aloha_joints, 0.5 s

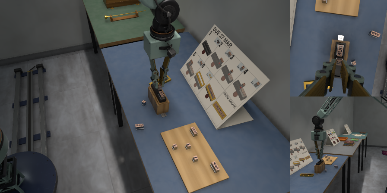R joints 6 47 91 -1 43 85, 880 -85 146, -1 -1 -100, -100 1 1, 14. Torso joints 163. Camera 586 -728 818, 23 64 -74, 94 -33 0
[0.097, 0.819, 1.584, -0.011, 0.744, 1.489, 0.08, 0.163]

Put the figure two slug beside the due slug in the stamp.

[0.100, 0.822, 1.587, -0.002, 0.733, 1.480, 0.00, 0.163]
